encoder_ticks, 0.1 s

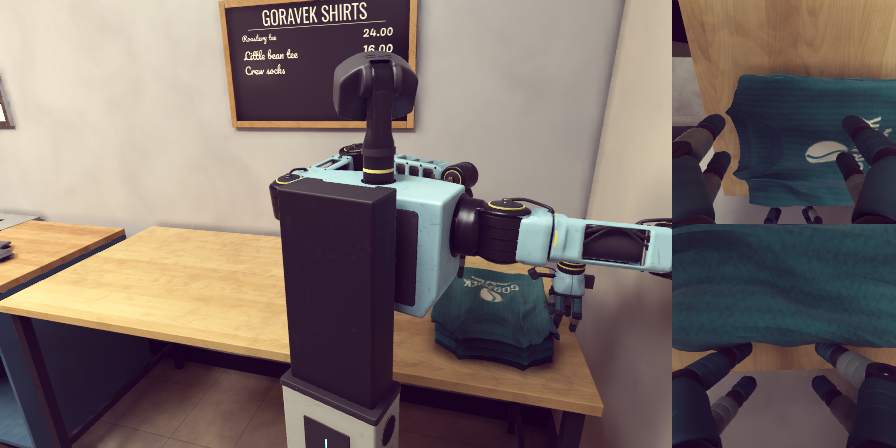R joints 86 80 -104 117 81 -74 24, 393 -344 79, 0 0 -100, 97 24 0, 52, tips 19 -34 131, 19 34 131, -19 33 131, -19 -33 131. L joints 97 2 -89 104 -83 89 116, 308 -89 211, 0 0 -100, 97 24 0, 98, tips 19 57 132, 19 -57 132, -19 -57 131, -19 57 131. Torso joints 710. Base. Camera -666 -364 668, 79 51 -34, 53 -85 -3
3029,2959,863,3380,2968,1204,2327,52,19,-34,131,19,34,131,-19,33,131,-19,-33,131,3157,2070,1030,3233,1108,3056,3369,98,19,57,132,19,-57,132,-19,-57,131,-19,57,131,710,0,0,2048

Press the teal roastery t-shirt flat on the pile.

3030,2965,866,3371,2971,1203,2310,52,19,-34,131,19,34,131,-19,34,131,-19,-34,131,3157,2070,1030,3233,1108,3056,3369,98,19,57,132,19,-58,132,-19,-57,131,-19,57,131,710,0,0,2048
